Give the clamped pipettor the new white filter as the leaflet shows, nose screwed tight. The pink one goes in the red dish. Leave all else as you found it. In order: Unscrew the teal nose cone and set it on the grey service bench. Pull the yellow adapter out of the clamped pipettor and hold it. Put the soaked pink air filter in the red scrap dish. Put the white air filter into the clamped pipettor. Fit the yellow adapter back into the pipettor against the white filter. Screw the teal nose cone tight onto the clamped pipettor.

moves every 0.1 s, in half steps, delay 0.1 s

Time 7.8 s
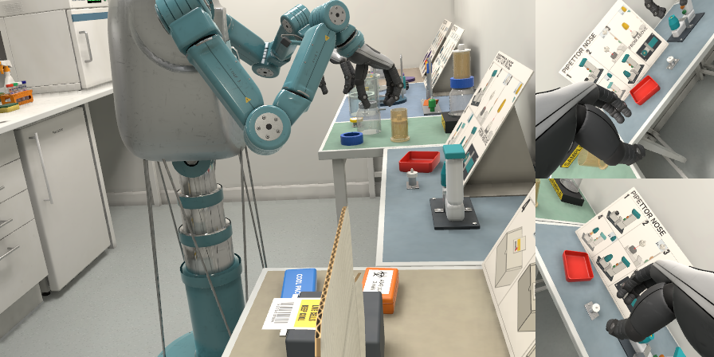C517 R556559576500600499598500521035t515522624i524572625m506572625e493562540 L541561649500600500410500544047t515484624i524422625m506422625e496543723

Re523520504 L500502500e521518496
Re520516502 Le516516496
Re517512498 Le514514496
Re516506488 Le514512496
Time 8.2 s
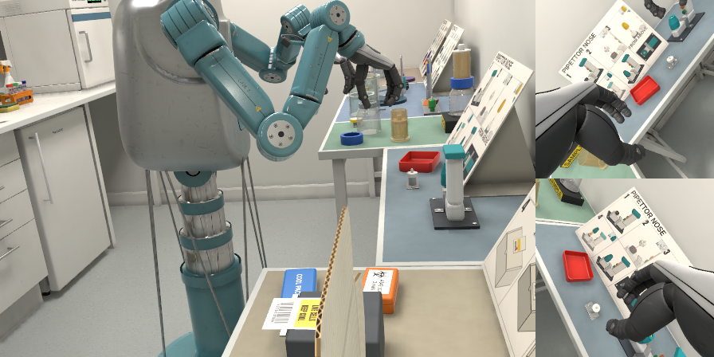C517 R556559576500600499598500521035t515522624i524572625m506572625e498567541 L541561649500600500410500544047t515484624i524422625m506422625e501548722

R500502500e514502480
Re510498478
R500502500 L500502500
hold
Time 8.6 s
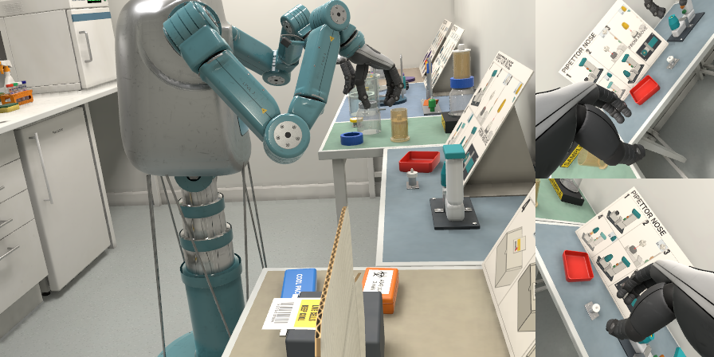C517 R556559576500600499598500521035t515522624i524572625m506572625e501567538 L541561649500600500410500544047t515484624i524422625m506422625e503550721

hold
hold
B501498497
B504490487
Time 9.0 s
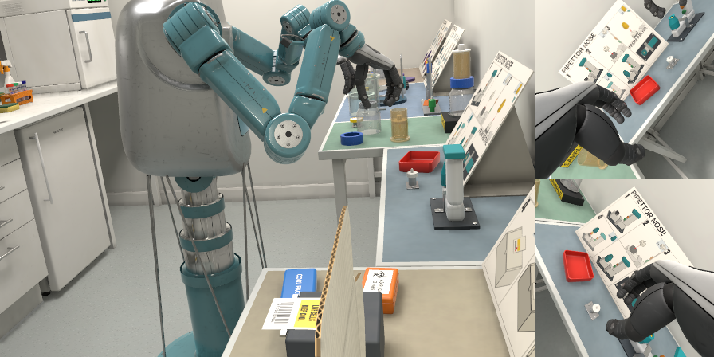C517 R556559576500600499598500521035t515522624i524572625m506572625e501567538 L541561649500600500410500544047t515484624i524422625m506422625e503550721

B508478471
B513466456
R502502492503500499500 B516457443
B518451435
